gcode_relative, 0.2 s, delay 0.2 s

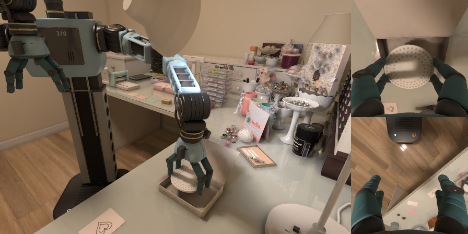R 407 63 287, 0 0 -100, 0 100 0, 112, tips 19 -66 131, 19 66 131, -19 66 131, -19 -66 131. L 556 479 50, 0 -2 -100, 74 68 -1, 89, tips 19 52 131, 19 -53 132, -19 -52 131, -19 51 131. Camera 981 390 435, -91 10 -41, 11 99 1

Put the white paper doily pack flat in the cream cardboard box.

T2 G91 G1 X-0.4 Y-0.1 Z-0.1 A0.0 B0.0 C0.0 S73.9
